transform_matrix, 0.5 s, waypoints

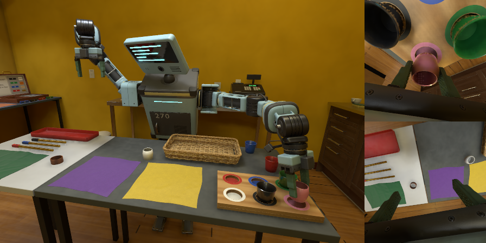R 374 -339 406, 0 0 -100, 0 100 0, 110. L 688 532 69, 24 16 -96, -55 83 0, 53. Base. Camera 1232 221 435, -95 -12 -27, -13 99 1
right matrix: -1.000 0.000 0.001 0.374 0.000 1.000 0.000 -0.339 -0.001 0.000 -1.000 0.406; gripper: 0.110
left matrix: -0.797 -0.552 0.244 0.688 -0.528 0.834 0.160 0.532 -0.292 -0.001 -0.956 0.069; gripper: 0.053
base: 0.000 0.000 0.000

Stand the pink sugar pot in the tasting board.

left matrix: -0.798 -0.552 0.244 0.688 -0.528 0.834 0.160 0.531 -0.292 -0.001 -0.956 0.044; gripper: 0.045
